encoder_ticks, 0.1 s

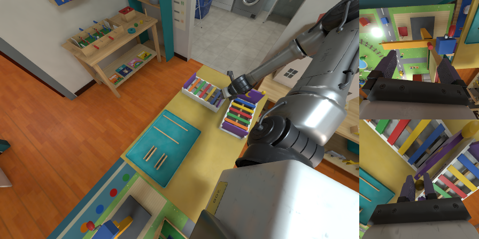R joints 15 112 -77 125 -153 27 105, 210 -587 186, 27 -21 -94, -62 -78 0, 22. L joints 12 78 -10 134 -99 94 29, 349 383 329, 8 -5 -100, -28 -96 2, 94. Torso joints 428. Base. Head -57 64. Camera 194 -51 795, 24 -36 -90, -84 -55 0
2224,3326,1172,3467,312,2357,3238,22,2179,2934,1938,3571,925,3121,2379,94,428,0,0,2048,1401,2781

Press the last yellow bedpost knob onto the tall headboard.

2219,3324,1180,3463,321,2356,3232,1,2180,2934,1938,3571,925,3122,2379,94,428,0,0,2048,1402,2781
